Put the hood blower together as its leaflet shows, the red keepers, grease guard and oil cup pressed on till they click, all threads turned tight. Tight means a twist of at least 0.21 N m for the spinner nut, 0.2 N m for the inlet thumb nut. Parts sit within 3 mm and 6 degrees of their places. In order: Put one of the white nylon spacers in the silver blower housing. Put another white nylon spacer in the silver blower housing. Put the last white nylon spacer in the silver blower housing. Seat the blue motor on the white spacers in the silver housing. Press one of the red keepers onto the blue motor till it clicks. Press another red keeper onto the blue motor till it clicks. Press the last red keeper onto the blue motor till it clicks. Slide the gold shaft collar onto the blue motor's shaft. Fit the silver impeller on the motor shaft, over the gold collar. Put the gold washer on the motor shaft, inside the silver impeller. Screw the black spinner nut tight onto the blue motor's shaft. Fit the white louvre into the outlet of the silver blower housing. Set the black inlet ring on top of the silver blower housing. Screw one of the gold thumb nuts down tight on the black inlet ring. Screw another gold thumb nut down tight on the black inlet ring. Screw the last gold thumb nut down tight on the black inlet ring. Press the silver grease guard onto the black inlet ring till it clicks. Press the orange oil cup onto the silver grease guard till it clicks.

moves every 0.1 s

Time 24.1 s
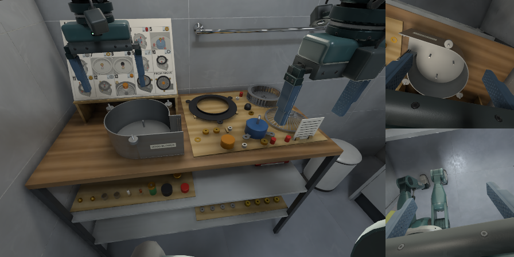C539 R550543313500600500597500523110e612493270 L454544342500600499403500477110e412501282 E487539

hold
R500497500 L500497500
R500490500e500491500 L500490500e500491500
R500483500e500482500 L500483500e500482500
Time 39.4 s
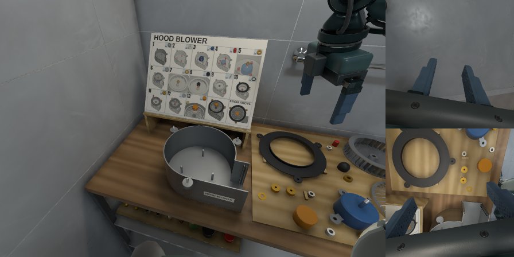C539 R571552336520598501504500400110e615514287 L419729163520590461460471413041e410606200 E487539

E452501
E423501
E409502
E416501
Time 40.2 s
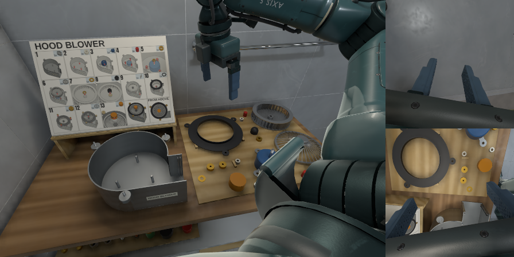C540 R516552357517598510548500412110e577514333 L456729135535590474503471404041e432606164 E461540

hold
hold
hold
R507511494499499501492
R515524488499497502470
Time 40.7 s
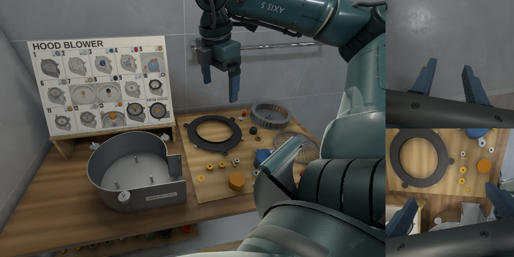C540 R517555355516598509550500413102e578515332 L457729135535590474504471404041e433606163 E460540

R523533482499496503500
R527537478498496504460
R529538476497495504468
R529538476497495504460
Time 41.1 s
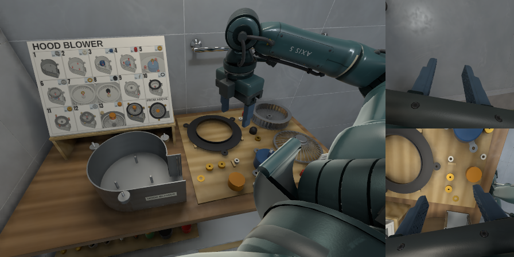C540 R529571346510599507556501417066e592532325 L457729135535590474504471404041e432606163 E460540

R529538476497495504463
R529538475497495503467
R528540476497495503500e527531454
R527540477497495503500e526516449
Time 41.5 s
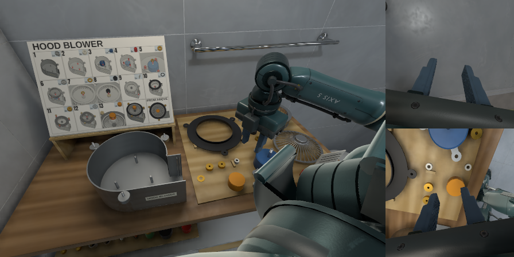C540 R541589335503600503562500422030e605550308 L457729135535590474504471404041e433606163 E460540

R526542479497496502500
R522543483498497502500
R515541489499498502500
R508533494499499501500e505502483
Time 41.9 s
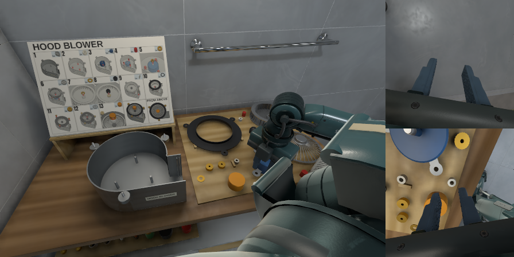C540 R549607328500600501565500424028e613553289 L457729135535590474504471404041e433606164 E460540

R503519497e501503494
R500506499
hold
R500500500
R500501500
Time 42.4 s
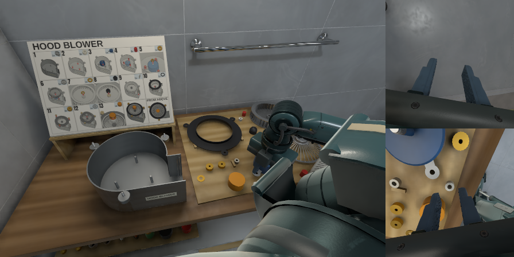C540 R550610328500600500566500425028e613553287 L457729135535590474504471404041e433606163 E460540

R499508500
R498516500500499500500
R498522499
R498524499
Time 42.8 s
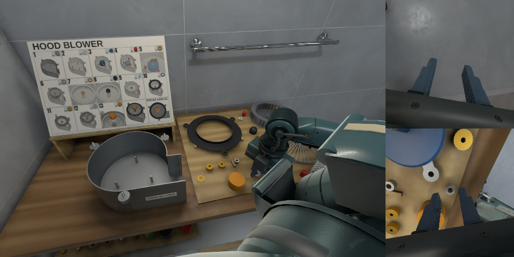C540 R549616327500600500566500425028e613552289 L457729135535590474504471404041e433606163 E460540

R498521500e499491510
R499515500e499486511
R500508500
R500503500
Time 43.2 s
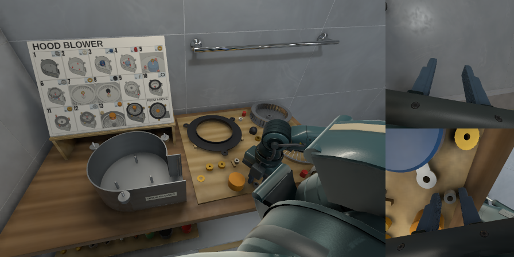C540 R549623327500600500566500425028e612548293 L457729135535590474504471404041e433606163 E460540

hold
hold
R500499500500500500479
hold
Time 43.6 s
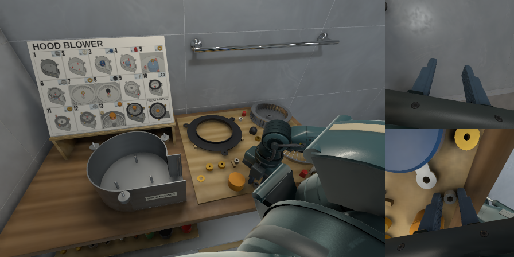C540 R549623327500600500566500425025e612548293 L457729135535590474504471404041e433606163 E460540

hold
hold
hold
hold
R498486501
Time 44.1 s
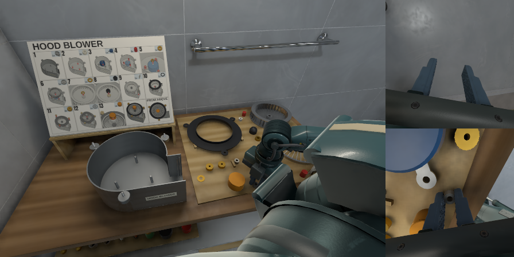C540 R549623327500600500566500425016e612548293 L457729135535590474504471404041e433606163 E460540

R494471502
R483462504e496501513
R472461507e489499531
R463464509
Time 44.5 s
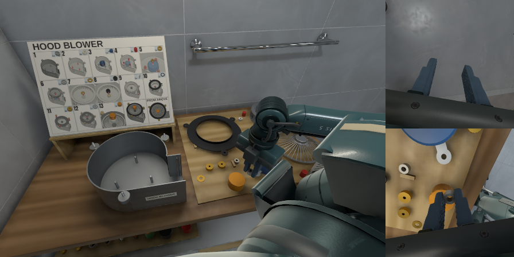C540 R542608329500600500566500425016e610548299 L457729135535590474504471404041e433606163 E460540

R457470509
R452475509
R450479508500500501500
R449482507
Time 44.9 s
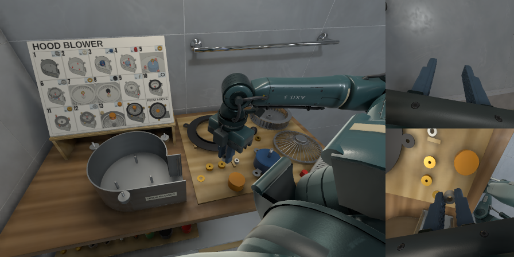C540 R522597333501600500566500425016e596538322 L457729135535590474504471404041e433606163 E460540

R449485505
R448489504e450474534
R447491502e447475529
R446493500e446480524
